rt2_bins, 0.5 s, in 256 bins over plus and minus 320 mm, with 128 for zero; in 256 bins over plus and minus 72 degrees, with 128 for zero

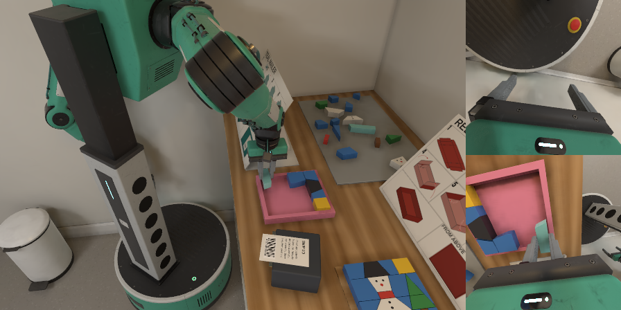R 65 -482 929, -1 0 -100, -62 78 0, 22. L 84 241 467, -1 0 -100, -64 76 0, 110. Base. Camera -564 -813 1593, 63 45 -63, 55 -83 -5

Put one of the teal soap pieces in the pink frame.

0 128 128 122 128 128 129 219 128 128 128 128 128 128 0 128 128 128
